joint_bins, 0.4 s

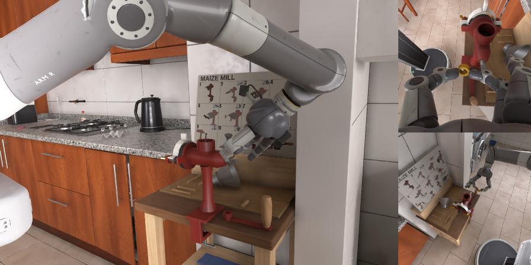R joints 58 58 42 65 -36 117 -70, 581 -224 207, -12 71 -69, 99 14 -3, 19, tips 0 -24 158, 30 94 176, 0 19 160, -30 95 176. Torso joints 795. Base. Camera 10 -628 389, 73 66 -18, 66 -75 -4

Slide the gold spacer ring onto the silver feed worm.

136 151 142 114 127 134 74 7 128 128 128 128 128 128 128 128 128 128 128 128 128 128 128 128
